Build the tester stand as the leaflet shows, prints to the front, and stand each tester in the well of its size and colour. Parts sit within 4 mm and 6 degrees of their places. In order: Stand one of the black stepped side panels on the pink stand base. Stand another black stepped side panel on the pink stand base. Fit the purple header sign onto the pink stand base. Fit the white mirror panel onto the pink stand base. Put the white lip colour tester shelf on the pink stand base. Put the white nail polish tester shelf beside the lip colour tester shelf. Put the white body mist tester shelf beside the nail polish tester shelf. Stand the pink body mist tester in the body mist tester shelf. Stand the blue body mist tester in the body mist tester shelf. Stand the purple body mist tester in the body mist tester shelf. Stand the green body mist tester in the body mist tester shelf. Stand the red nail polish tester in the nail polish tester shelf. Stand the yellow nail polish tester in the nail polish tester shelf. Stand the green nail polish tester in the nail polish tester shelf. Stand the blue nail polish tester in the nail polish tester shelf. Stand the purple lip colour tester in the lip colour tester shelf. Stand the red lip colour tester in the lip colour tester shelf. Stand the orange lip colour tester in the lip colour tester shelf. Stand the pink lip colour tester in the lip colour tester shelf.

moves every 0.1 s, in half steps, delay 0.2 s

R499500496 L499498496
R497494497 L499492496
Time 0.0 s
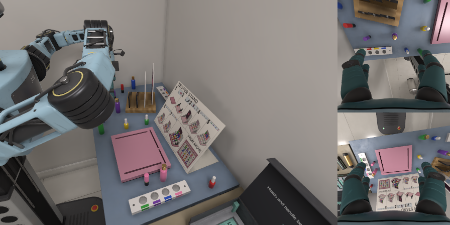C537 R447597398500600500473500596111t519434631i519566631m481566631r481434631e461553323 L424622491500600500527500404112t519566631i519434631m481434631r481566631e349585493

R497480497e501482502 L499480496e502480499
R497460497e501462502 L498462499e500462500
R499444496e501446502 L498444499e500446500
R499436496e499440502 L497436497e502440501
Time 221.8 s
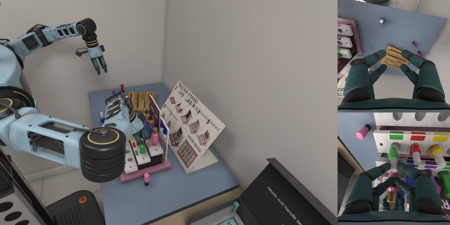C537 R483648392544590508461510592009t518488630i519513631m481506630r481495630e469581314 L414614485513599508449500586030t518523631i519477631m481477631r481523631e336581500

hold
R498498501
hold
hold
R498500499
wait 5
R498500499
R499504498502502501500e500496500
R500508500e501496504
R500510500502502501500
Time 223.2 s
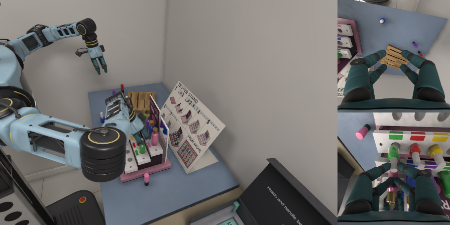C537 R483649392544590508461510592009t518488630i519513631m481506630r481495630e470581314 L414614485513599508449500586030t518523631i519477631m481477631r481523631e336581500

R497508503
R495506505
R496504507502500501500
R497504503505500503500
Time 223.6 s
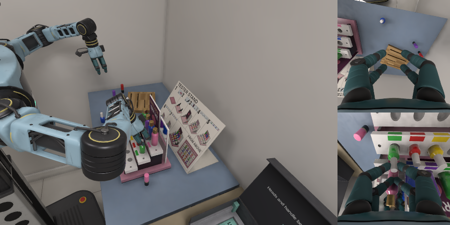C537 R483650393543590509462509592009t518488630i519513631m481506630r481495630e470580314 L414614485513599508449500586030t518523631i519477631m481477631r481523631e336581500

R498506499507500502500
R500508492509500504500
R501510489509500504500
R501510489509500504500
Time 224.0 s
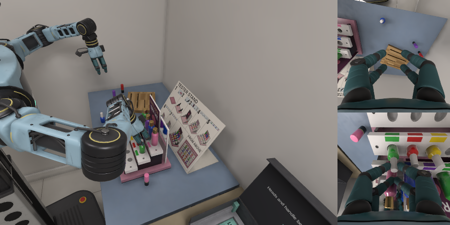C537 R483652393542590511462506592009t518488630i519513631m481506630r481495630e470581314 L414614485513599507449500586030t518523631i519477631m481477631r481523631e336581500

R502510491509500504500
R502510491509500504500
R500506492
hold
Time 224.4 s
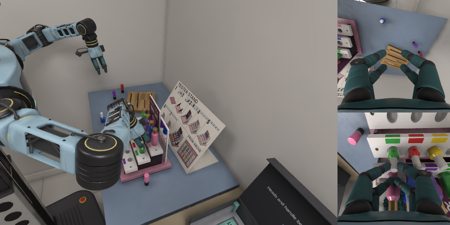C537 R484653392540590516462500593009t518488630i519513631m481506630r481495630e468582310 L414614485513599507449500586030t518523631i519477631m481477631r481523631e336581500

R499500496
hold
hold
Rt500505498i500491496m500492496r500508496 L493520488501510498500t500498499i500503499m500504499r500497499
Rt499500500i500500501m500501500r500499500 L486544477504522493500t500494498i500508498m500509498r500491498
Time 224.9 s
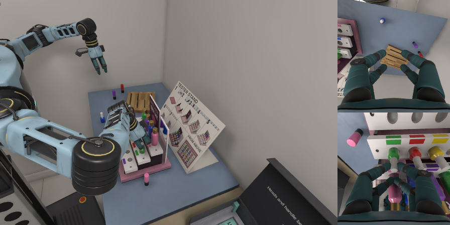C537 R484654391539590518462498593009t518488630i519513631m481506630r481495630e467583308 L414614485513599508449500586030t518523631i519477631m481477631r481523631e336581500

Rt500498500i500502500m500502500r500498500 L479578466507536486500t500498500i500502500m500503500r500497500
Rt500496500i500504500m500504500r500496500 L473606460507548481500t500501501i500499501m500498501r500501501
Rt501491500i500508499m500512500r500487500 L472630464505556480500m500496501
Rt501491500i500509499 L476640471505560478500
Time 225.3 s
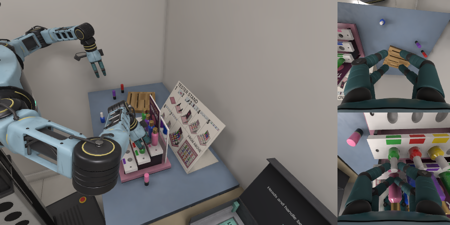C537 R484654391539590518462498593012t518486631i519515631m481508631r481493631e467583308 L412623481519598508461500592022t518519630i519481630m481482630r481518630e329585500

Rt500496500i500503500m500510500 L480642464502564477500
Rr500495500 L485634450502566475500
L488618439500558475500
R498496499 L494598439499548480500
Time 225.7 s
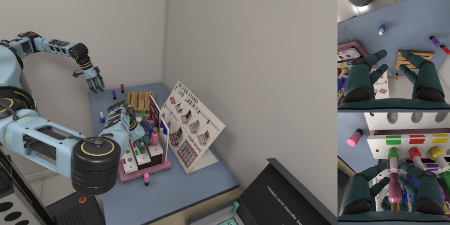C537 R484654391539590518462498593028t519478631i519522631m481518631r481482631e467583308 L410643477531595503490500599027t518522631i519479631m481478631r481521631e319590498

R495478495r500499500 L500576454498532486500
R490454494500498500500 L507556471498520492500e516518500
R487426491499492504500 L507534486
R490404486494484510500t500497500i500502500m500503500r500497500
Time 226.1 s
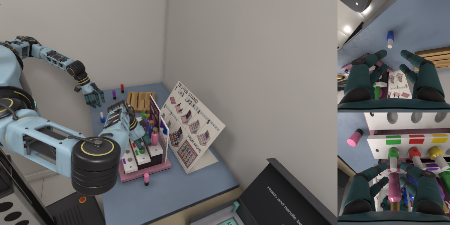C537 R484652391539590518462498593025t518480631i519521631m481520631r481480631e467582307 L409662467542591491521500598027t518522631i519478631m481478631r481521631e316596496

R502382483486468518500
R514370482480452526500
R521370484479446528500
R522382488478448527500i500501500e505458519
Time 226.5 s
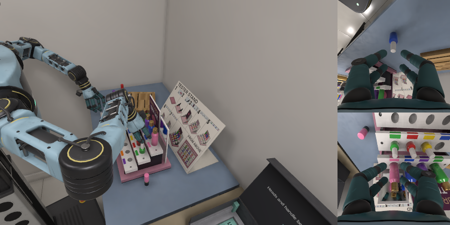C537 R483639389533592518455499589027t518478631i519522631m481522631r481478631e465579303 L410665465542590490523500597027t518522631i519478631m481478631r481521631e317596496

R516406492482458519500
R511432495485470514500
R503460497
R499480498
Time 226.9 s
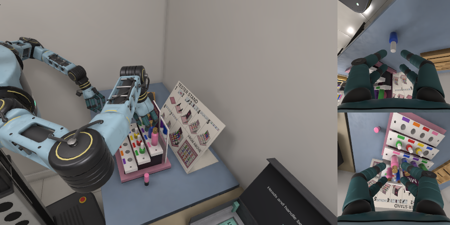C537 R486618387513598513430500571030t518477631i519523631m481523631r481477631e465572305 L410666465542590490523500597027t518522631i519478631m481478631r481521631e317596497

hold
R499496496500498500500
hold
hold
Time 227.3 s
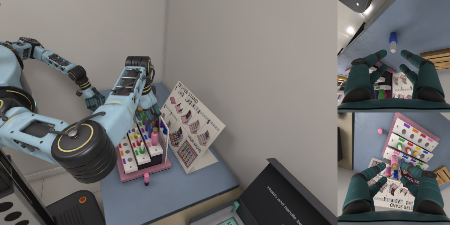C537 R486615387510599511426500568030t518477631i519523631m481523631r481477631e465571306 L410665465542590490523500597027t518522631i519478631m481478631r481521631e317596497

R498500499
hold
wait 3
L509518494
L520536489
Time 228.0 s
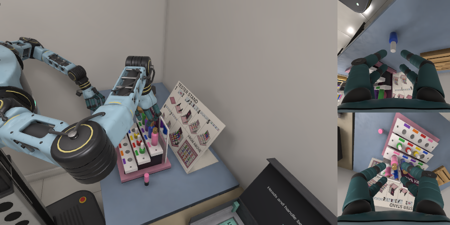C537 R487615387510599511426500567030t518477631i519523631m481523631r481477631e465571306 L410665465542590490523500597027t518522631i519478631m481478631r481521631e317596496

L524548488
L522548490t500495500i500505500m500505500r500494500
L515532494
Lt500495500m500505500
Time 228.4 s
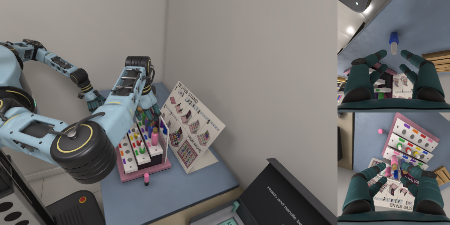C537 R487615387510599511426500567030t518477631i519523631m481523631r481477631e465571306 L413671464542590489523501597027t518522631i519478631m481478631r481521631e322600497

L499504498t500494500i500505500m500505500r500494500
Lt500495500i500505500m500505500r500494500
Lt500494500i500505500m500505500
Lt500499500i500502500m500505500r500494500
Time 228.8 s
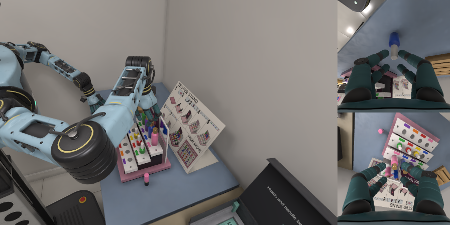C537 R487615387510599511426500567030t518477631i519523631m481523631r481477631e465571306 L415674464542590490523500597016t518516631i519483631m481483631r481516631e324602496

Li500499500m500505500r500494500
Lm500505500r500494500
Lm500505500
Li500501500m500505500r500497500
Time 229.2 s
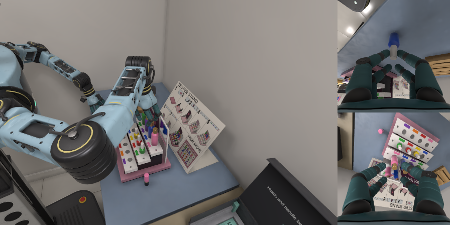C537 R487615387510599511426500567030t518477631i519523631m481523631r481477631e465571306 L415674464542590490523500597012t518514632i519485632m481489631r481509631e324602496

Lt500496498i500505498m500503498r500496498
Lt500492497i500512496m500509495r500489495
Lt500488495i500518493m500515492r500483491
L499494498t500488495i500519492m500516491r500483490
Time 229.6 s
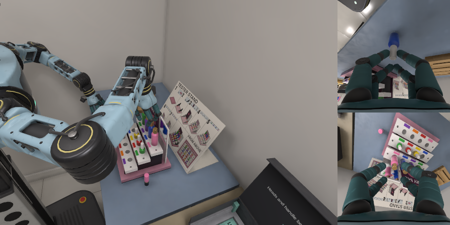C537 R487615387510599511426500567030t518477631i519523631m481523631r481477631e465571306 L415674464542590490523500597011t518513631i519485631m481493631r481506632e324602496

L501476498
L507452494500496500500
L530434480500490500500r500484491
L557426464498480501500
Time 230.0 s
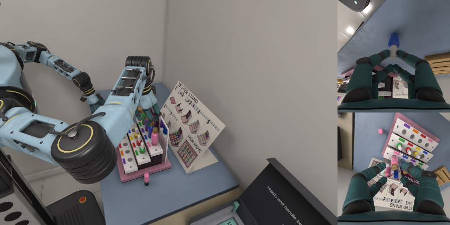C537 R487615387510599511426500567030t518477631i519523631m481523631r481477631e465571306 L415671463542590490523500597009t518511631i519486631m481493630r481504630e324601497

L585424444496474499500
L600424432494468500500e628512493
L606426422494466500500
L606426416496468499500
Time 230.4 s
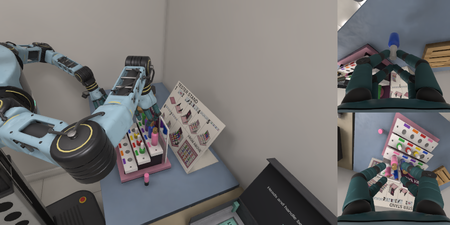C537 R486614387510599511426500567030t518477631i519523631m481523631r481477631e465571306 L425661458543590493512502599009t518511631i519486631m481493630r481504630e332602497

L601430407496470499500
L599436399495470497500
L602448402495466497500
L609462411493462498500
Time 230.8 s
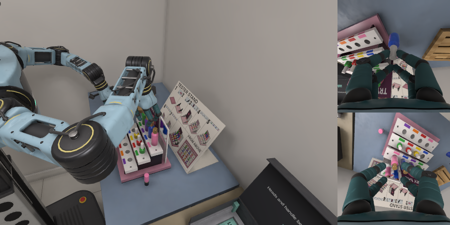C537 R487615386510599511426500567030t518477631i519523631m481523631r481477631e465570306 L445648441543590499491505599009t518511631i519486631m481493630r481504630e363603491

L608484430493460496500
L596506450493462496500
L569524471495470495500
L538532488497482497500
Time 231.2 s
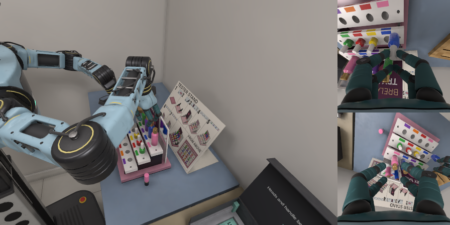C537 R487615386510599511426500567030t518477631i519523631m481523631r481477631e465570306 L462644430543590505472509596009t518511631i519486631m481493630r481504630e379603479

L516526498
L502514501
hold
hold
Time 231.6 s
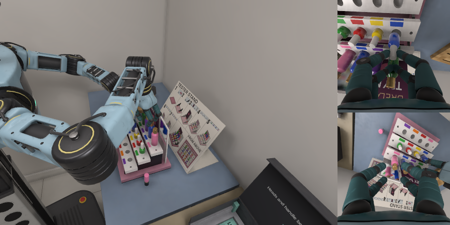C537 R487615386510599511426500567030t518477631i519523631m481523631r481477631e465570306 L469648427543590508462511592009t518511631i519486631m481493630r481504630e386605471

hold
hold
hold
hold
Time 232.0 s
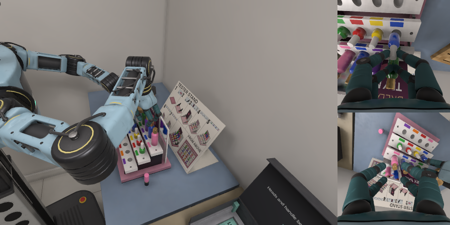C537 R487615386510599511426500567030t518477631i519523631m481523631r481477631e465570306 L469648427544590508462511592009t518511631i519486631m481493630r481504630e386605471

hold
R496498501
L496498501
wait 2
L497500503498500499500
L495504505493500498500
L494508508489500499500
L493510506491500498500
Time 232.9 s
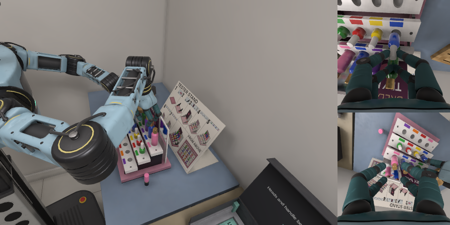C537 R487615386510599511426500567030t518477631i519523631m481523631r481477631e465570306 L469649427544589507462512592009t518511631i519486631m481493630r481504630e385605472

L495512505
L495510505e495500505
L494506508
L494504508502500501500
